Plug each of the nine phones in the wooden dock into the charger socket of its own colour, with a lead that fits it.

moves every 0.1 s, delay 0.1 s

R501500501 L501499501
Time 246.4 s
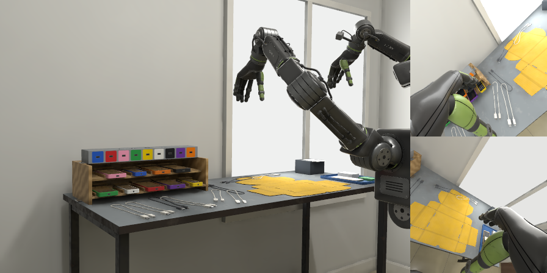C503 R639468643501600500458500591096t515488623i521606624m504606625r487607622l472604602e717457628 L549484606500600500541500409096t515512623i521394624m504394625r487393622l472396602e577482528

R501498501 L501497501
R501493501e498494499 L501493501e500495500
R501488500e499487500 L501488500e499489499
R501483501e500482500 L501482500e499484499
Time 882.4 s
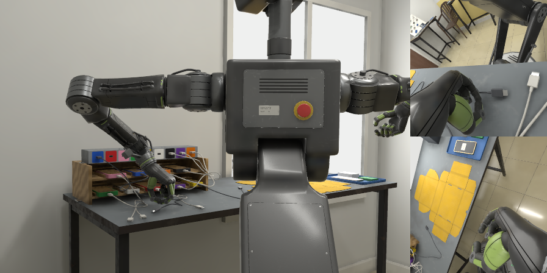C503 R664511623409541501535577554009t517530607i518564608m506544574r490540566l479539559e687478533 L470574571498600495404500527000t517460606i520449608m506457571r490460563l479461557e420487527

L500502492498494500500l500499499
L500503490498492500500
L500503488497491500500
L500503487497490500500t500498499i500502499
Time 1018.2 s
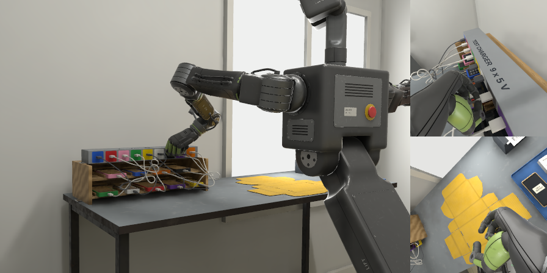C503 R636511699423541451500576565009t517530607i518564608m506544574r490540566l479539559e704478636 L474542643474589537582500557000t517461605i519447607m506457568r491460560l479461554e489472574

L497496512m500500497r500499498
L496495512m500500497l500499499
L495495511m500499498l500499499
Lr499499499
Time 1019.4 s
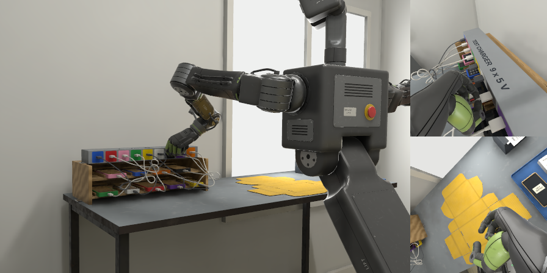C503 R636511699423541451500576564009t517530607i518564608m506544574r490540566l479539559e704478636 L474542643474589537582500557000t517460605i519447607m506455563r490457556l478458551e489471574

L500497500
L500498498t502491495
Lt502495497i502507496m500500502r500501502l500501501
Lt501504500i500496499m500501507r500501503l501502505
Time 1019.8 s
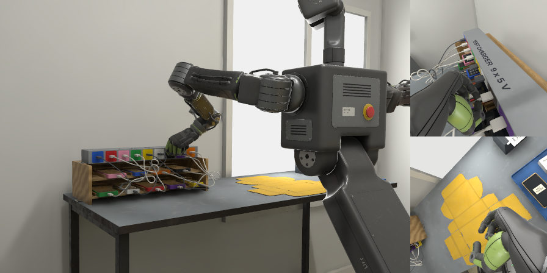C503 R636511700423541451500577564009t517530607i518564608m506544574r490540566l479539559e704478636 L474542642474589537582500557000t517461605i519447607m506455563r490457556l478458551e488471572

Lt500510502i498489500r500502508l500501506
L500497500t500511503i498487501m500502508r500501505l501502507
L500498499t500508502i498489501m500500506
Lt500502499i499496500r500500502
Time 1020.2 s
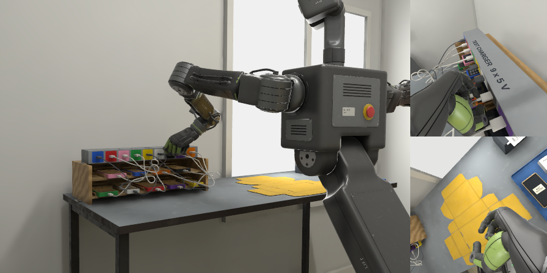C503 R636511700423541451500577564009t517530607i518564608m506544574r490540566l479539559e704478636 L474541643474589537583500556009t517470607i518436608m507457571r490459563l479461558e488470572

Lt500500499i499500500l500500501
Lr500500502
L501495496
L502492494i500501500r500501501
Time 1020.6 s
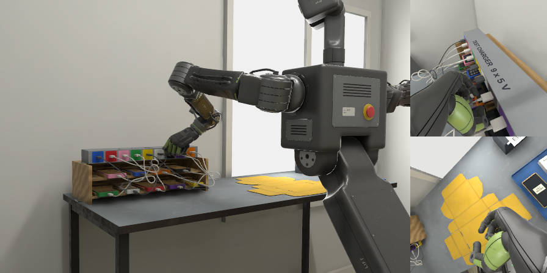C503 R636511700423541451500577564009t517530607i518564608m506544574r490540566l479539559e705478636 L475541642474589537583500556011t517471606i517434608m507456574r490459565l478461560e488470572

L504490492r500501501
L505490490e499491495
L504494493
hold
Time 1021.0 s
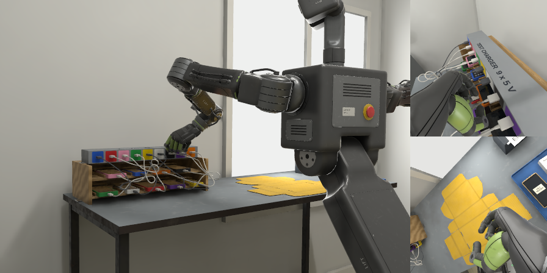C503 R636511700423541451500577564009t517530607i518564608m506544574r490540566l479539559e704478636 L476537639474589538583500556011t517471606i517435608m507456574r490460566l478461560e488467570

L500500499
hold
L501499499
L508495503
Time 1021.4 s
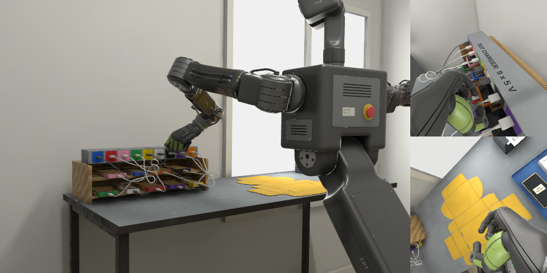C503 R636511700423541451500577564009t517530607i518564608m506544574r490540566l479539559e704478636 L477537639474589537582500557011t517471606i517435608m507456574r490460566l479461560e488467570

L516492508
L521493512
L524496515
L525499516
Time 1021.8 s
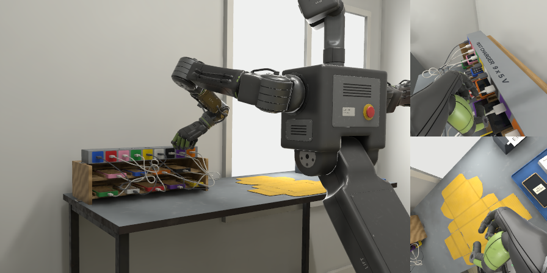C503 R636511700423541451500577564009t517530607i518564608m506544574r490540566l479539559e704478636 L484535644474589537583500557011t517471606i517435608m507456574r490460566l479461560e491466574

L524500516
L520501514501500500500
L515503511
L511504508
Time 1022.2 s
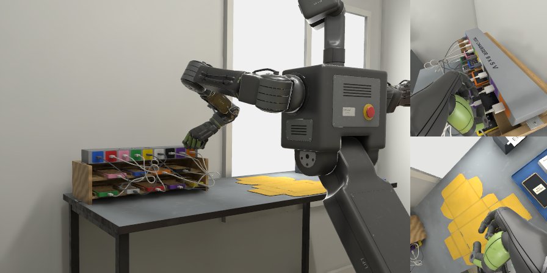C503 R636511700423541451500577564009t517530607i518564608m506544574r490540566l479539559e704478636 L494536651474589537582500557011t517471606i517435608m507456574r490460566l479461560e499468584

L508503506
L504501503
hold
L500499498
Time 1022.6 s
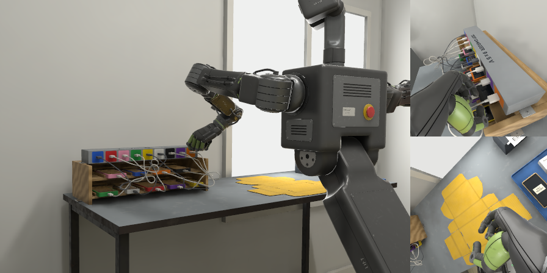C503 R636511700423541451500577564009t517530607i518564608m506544574r490540566l479539559e705478636 L497537654474589538582500557011t517471606i517435608m507456574r490460566l479461560e501469586

hold
L499500499
L497503501
L496508503
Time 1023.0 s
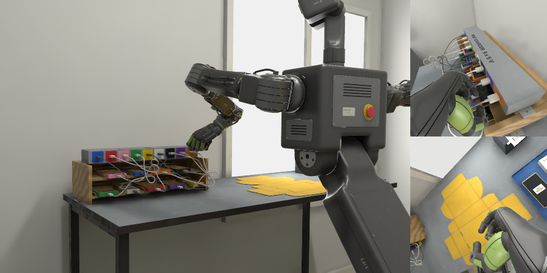C503 R636511700423541451500577564009t517530607i518564608m506544574r490540566l479539559e705478636 L496538654474589538582500557011t517471606i517435608m507456574r490460566l479461560e501470586

L496510504
L496509504
L497505502
hold
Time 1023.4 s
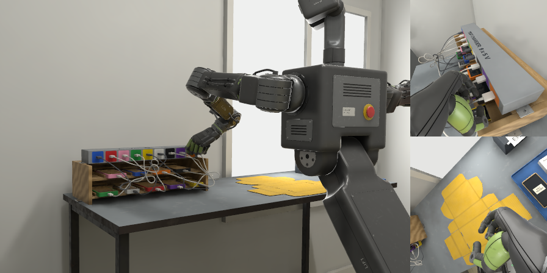C503 R636511700423541451500577564009t517530607i518564608m506544574r490540566l479539559e704478636 L495542656474589537582500557011t517471606i517435608m507456574r490460566l479461560e502472587

hold
Lt500495500i501505500
hold
Li501505500
Li500505500
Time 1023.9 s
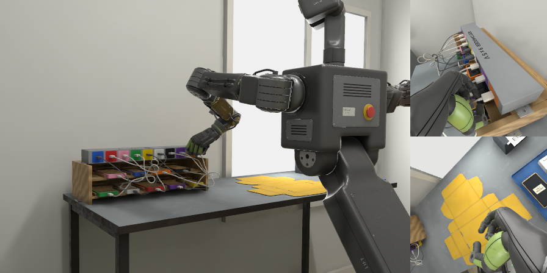C503 R636511700423541451500577564009t517530607i518564608m506544574r490540566l479539559e705478636 L495542656474589538582500557004t517467606i518439608m507456574r490460566l479461560e502473588

Lt500499500i500505500
Lt500499500i500505500
Lt500497500i501505500
Lt500497500i501505500
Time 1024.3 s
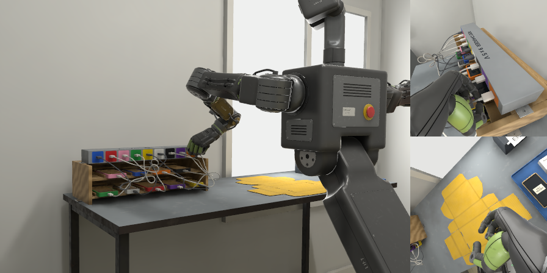C503 R636511700423541451500577564009t517530607i518564608m506544574r490540566l479539559e705478636 L495542656474589538582500557000t517465607i519445608m507456574r490460566l479461560e502473588

Lt500496500i501505499
Lt500497500i501505499
Lt500496500i500505498
Lt500500499i500502499
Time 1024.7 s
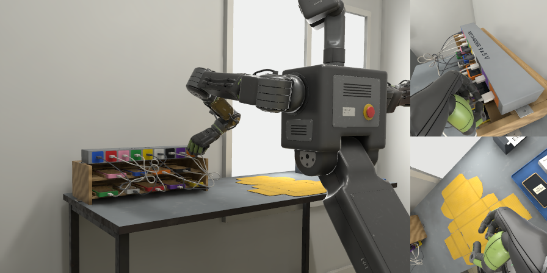C503 R636511700423541451500577564009t517530607i518564608m506544574r490540566l479539559e704478636 L495542656474589538582500557000t518463607i520448609m507456574r490460566l479461560e502473588

Lt501495497i501506496m500500499r500500499l500500499
Lt501490494i502510493m500500497r500500497l501500497
Lt502488493i503512492
L499498501m500500497r500500497l501499497
L498497503m500500497r500500497l501499497
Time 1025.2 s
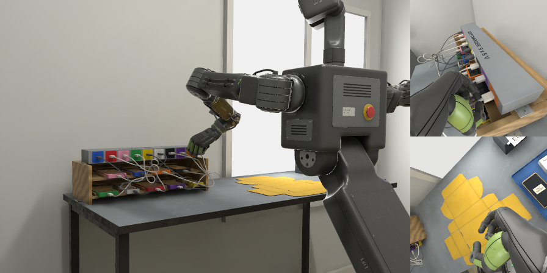C503 R636511700423541451500577564009t517530607i518564608m506544574r490540566l479539559e704478636 L495542656474589538582500557000t518463606i520449608m507456572r490460563l479461557e502473588

L497498505m500500497
L496498508m500500497r500500497l500500498
L495498509t501489494m500500497l500500498
L494498511m500500497r500499497l500500498
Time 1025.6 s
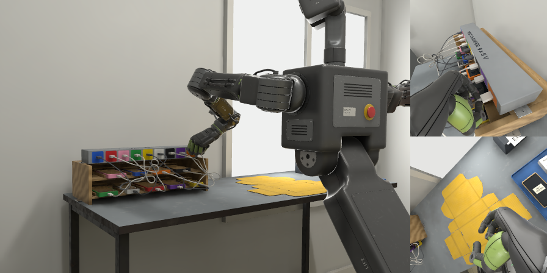C503 R636511699423541451500576564009t517530607i518564608m506544574r490540566l479539559e704478636 L495542657474589537582500557000t518462606i519449607m507456568r490460560l479460554e503473588

Lm500500497l500499498
Lm500500497
Li502512494m500499498r499499499l500499499
L494498510500500500500m500499498l500499499
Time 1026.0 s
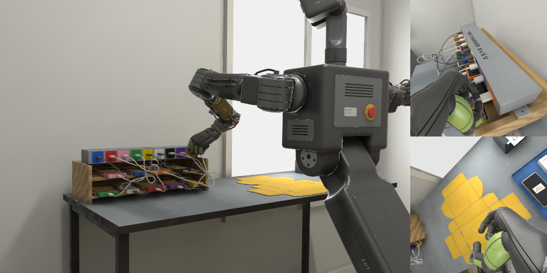C503 R636511699423541451500576565009t517530607i518564608m506544574r490540566l479539559e704478636 L495542657474589537582500557000t518461605i519448607m507456564r490459557l479460552e504474589

Lr500499499
Lr500498499
L495498510
L497497507
L498497502
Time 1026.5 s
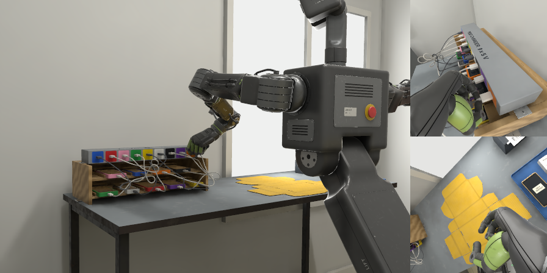C503 R636511699423541451500576565009t517530607i518564608m506544574r490540566l479539559e704478636 L494542657474589537582500557000t518461605i520448607m507455562r490457556l478459551e503474589

L499498500
L500498498t501490495
L501497498t501494497i501506496m500501503r500501502l500501501
Lt500503500i499495499m500501506r500501504l501502506
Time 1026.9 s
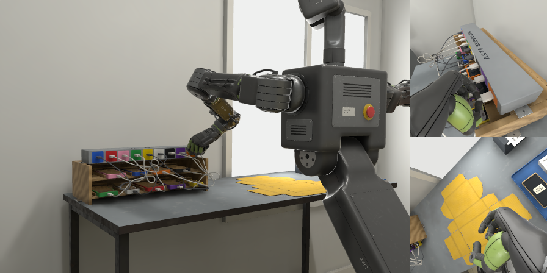C503 R636511700423541451500577564009t517530607i518564608m506544574r490540566l479539559e704478636 L495542656474589537582500557000t518462606i520448608m507455562r490457556l478459551e502473588

Lt500509502i498488500m499501510r500503507l501502505
Lt499511502i497487500m499500509r500502507
Lt500508501r500501505l500500502
L499499498t500503499i499497500m500500502r500500502l500500502
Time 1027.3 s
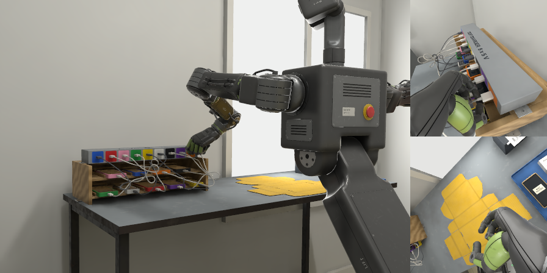C503 R636511700423541451500577564009t517530607i518564608m506544574r490540566l479539559e705478636 L495541657474589537582500557007t518469607i518438608m506457572r490460563l479461556e502473588

Lt500500499r500500502
Ll500500502
L501495497
L503491494
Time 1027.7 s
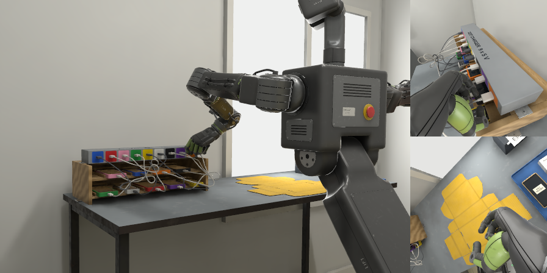C503 R636511700423541451500577564009t517530607i518564608m506544574r490540566l479539559e705478636 L495541656474589537582500557011t517471606i517434608m506457574r490460566l478461558e502473588

L505490491
L505491490
L503494493
hold
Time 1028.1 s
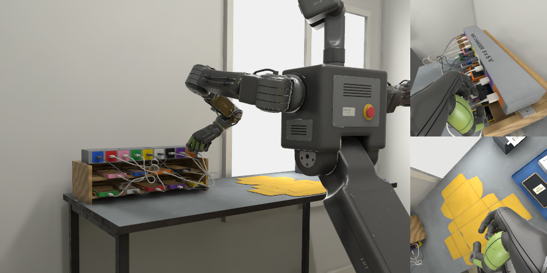C503 R636511700423541451500577564009t517530607i518564608m506544574r490540566l479539559e705478636 L497538653474589537582500557011t517471606i517434608m506457574r490460566l478461559e501470586

hold
hold
L505497491
L511494482
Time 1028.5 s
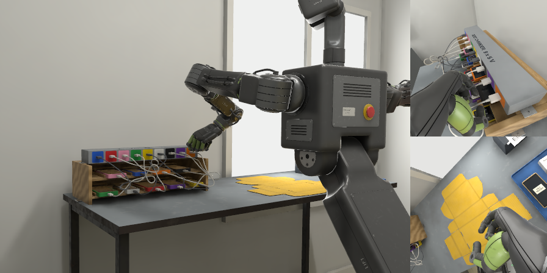C503 R636511700423541451500577564009t517530607i518564608m506544574r490540566l479539559e704478636 L497538653474589537582500557011t517471606i517434608m506457574r490460566l478461559e501470586

L514492477
L516492475t499506500i499494500
L520491469t499509500i499491500e496488492
L524489464t499508500e500480492
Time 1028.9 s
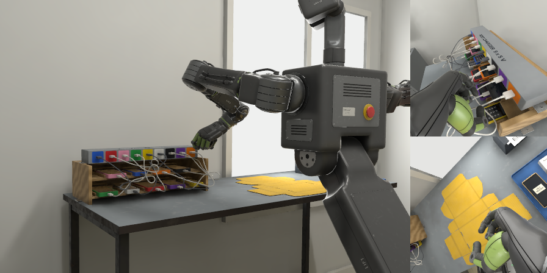C503 R636511700423541451500577564009t517530607i518564608m506544574r490540566l479539559e705478636 L503535644474589538582500557013t517473606i517433608m506457574r490460566l478461559e498467583

L525487461e504475493
L524487462e507473494
L520489468e509476496
L516492474e508483498
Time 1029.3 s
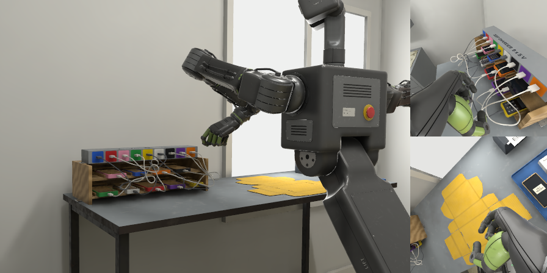C503 R636511700423541451500577564009t517530607i518564608m506544574r490540566l479539559e704478636 L514530628474589538582500557024t516480606i516426608m506457574r490460566l478461559e499456579

L514493479e508484498
L512493482e510483499
L507496488e507488499
hold
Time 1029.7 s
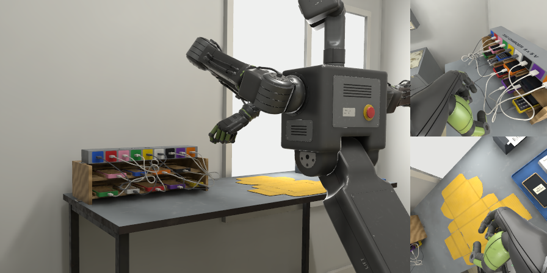C503 R636511700423541451500577564009t517530607i518564608m506544574r490540566l479539559e704478636 L521526618474589537582500557025t516480606i516425608m506457574r490460566l478461559e504447578

hold
hold
hold
hold
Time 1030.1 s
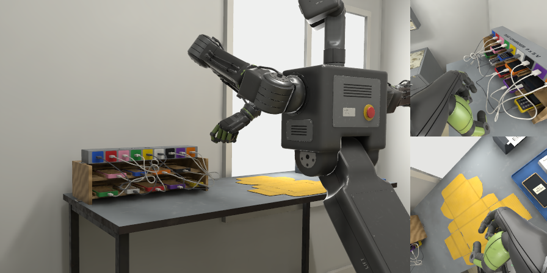C503 R636511700423541451500577564009t517530607i518564608m506544574r490540566l479539559e704478636 L521527618474589537582500557025t516480606i516425608m506457574r490460566l478461559e504447578

L500499499501500500500
hold
hold
hold
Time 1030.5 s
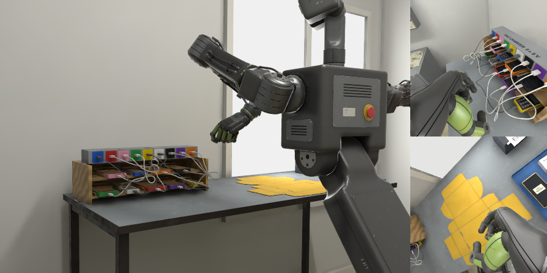C503 R636511700423541451500577564009t517530607i518564608m506544574r490540566l479539559e704478636 L521527618474589538582500557025t516480606i516425608m506457574r490460566l478461559e504447578

hold
hold
hold
hold
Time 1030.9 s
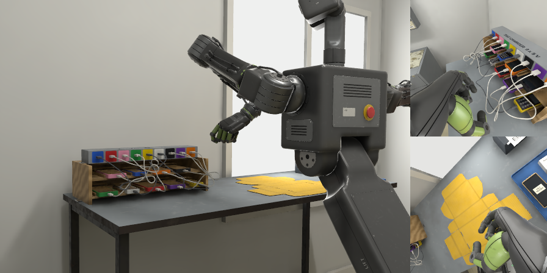C503 R636511700423541451500577564009t517530607i518564608m506544574r490540566l479539559e704478636 L521527618474589538582500557025t516480606i516425608m506457574r490460566l478461559e504447578

hold
hold
hold
hold
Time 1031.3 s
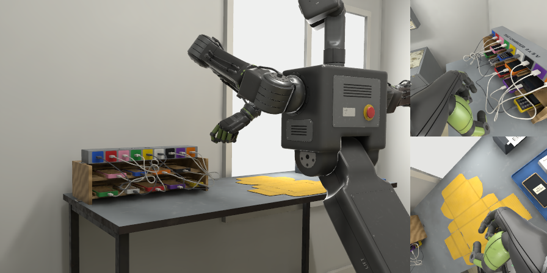C503 R636511700423541451500577564009t517530607i518564608m506544574r490540566l479539559e704478636 L521527618474589538582500557025t516480606i516425608m506457574r490460566l478461559e504447578

done
